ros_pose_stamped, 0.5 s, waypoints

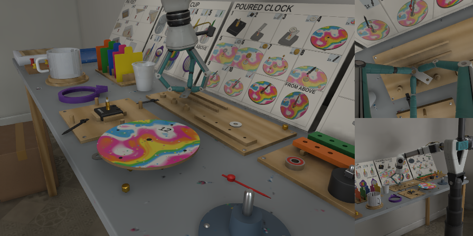R 653 93 18, 17 -1 -98, -79 -60 -13, 19, tips 0 -13 165, 17 8 167, -14 7 167. Camera 179 -519 284, 53 75 -39, 82 -58 0
pose: {position: {x: 0.6531, y: 0.0928, z: 0.0182}, orientation: {x: -0.892, y: 0.444, z: -0.080, w: 0.034}}
gripper: {position: 0.0188}
thumb: {thumb_x: 0.0000, thumb_y: -0.0132, thumb_z: 0.1653}
index: {index_x: 0.0165, index_y: 0.0084, index_z: 0.1671}
middle: {middle_x: -0.0143, middle_y: 0.0065, middle_z: 0.1665}

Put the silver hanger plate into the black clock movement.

pose: {position: {x: 0.5609, y: 0.1036, z: 0.0470}, orientation: {x: -0.997, y: -0.057, z: -0.049, w: -0.004}}
gripper: {position: 0.0038}
index: {index_x: 0.0118, index_y: 0.0073, index_z: 0.1646}
middle: {middle_x: -0.0100, middle_y: 0.0062, middle_z: 0.1647}
